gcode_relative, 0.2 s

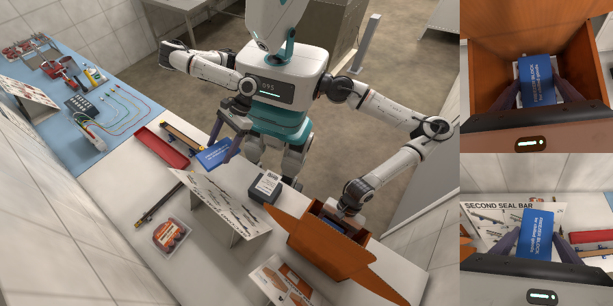R 447 -57 333, 57 -24 -79, -38 -92 0, 90. L 467 397 68, 41 -7 -91, -17 -98 0, 90. Base. Camera 800 280 975, -46 -37 -81, -51 86 -11

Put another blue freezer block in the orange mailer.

T1 G91 G1 X0.0 Y0.0 Z0.0 A0.0 B0.0 C0.0 S79.4
T2 G91 G1 X-0.3 Y-0.2 Z-6.3 A0.0 B0.0 C0.0 S108.6
